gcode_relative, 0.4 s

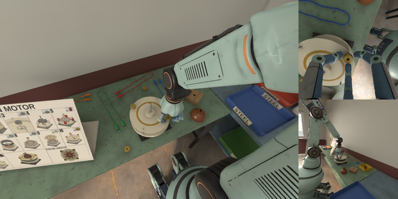R 249 -11 107, -1 0 -100, -95 30 1, 33, tips 0 -24 146, 21 12 147, -21 13 147. Base. Head -25 55. Camera 46 179 623, 52 -24 -82, -42 -91 0

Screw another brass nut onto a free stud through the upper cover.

G91 G1 X0.0 Y0.0 Z0.0 A0.0 B0.0 C0.0 S23.1
M100 (thumb) 0.0 4.0 0.0
M100 (index) -3.7 -1.9 0.1
M100 (middle) 4.9 -3.0 -1.0
